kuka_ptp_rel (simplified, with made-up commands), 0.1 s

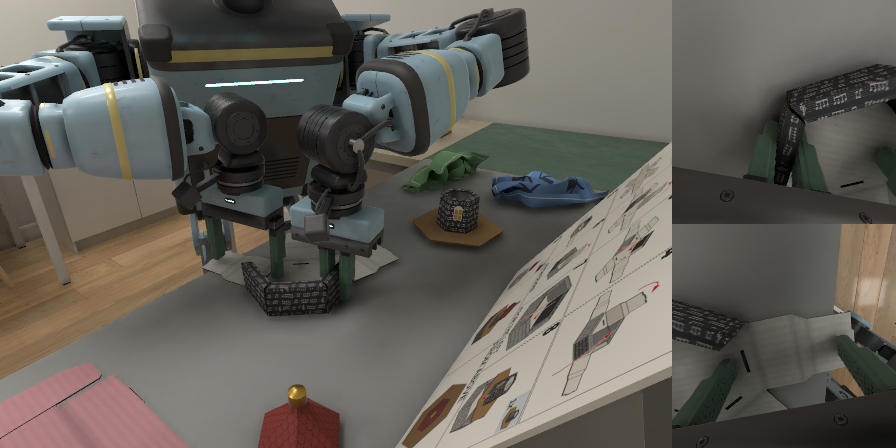R joints 118 28 -93 125 -95 89 -35, 372 -79 21, -3 -3 -100, -74 -67 4, 100. L joints 131 15 -107 96 96 -74 30, 490 23 16, 0 0 -100, -76 -65 0, 14. Torso joints 317. Base. Camera 919 -150 337, -84 33 -44, 38 93 -1

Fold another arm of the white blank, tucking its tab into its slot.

R: PTP_REL {A1 -0.41, A2 -0.74, A3 -0.10, A4 0.00, A5 -0.47, A6 -0.02, A7 3.79}
L: PTP_REL {A1 -0.27, A2 -0.31, A3 0.29, A4 -0.56, A5 -0.20, A6 -0.17, A7 -3.37}
L: GRIP(11.7)
